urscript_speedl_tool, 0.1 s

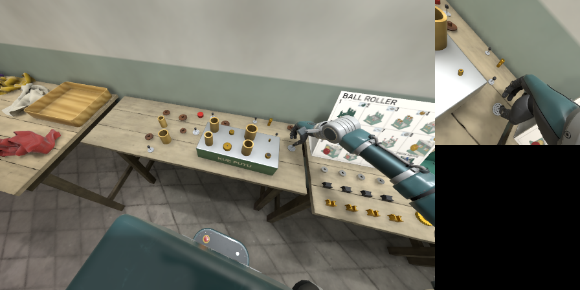R 358 539 402, -1 100 1, -4 -1 100, 21, tips 15 29 124, 23 65 126, 6 65 125, -10 40 66, -22 39 59. Base. Camera 619, 0 82 57, 100 0 0

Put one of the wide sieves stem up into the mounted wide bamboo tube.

speedl(in_tool([-0.040, 0.008, 0.053, 0.02, 0.00, 0.07]), a=5)
rq_move(196)
set_thumb([0.000, 0.000, 0.000])
set_index([0.000, 0.000, 0.000])
set_middle([0.000, 0.000, 0.000])
set_ring([0.000, 0.000, 0.000])
set_little([0.000, 0.000, 0.000])
set_base([0.000, 0.000, 0.00])
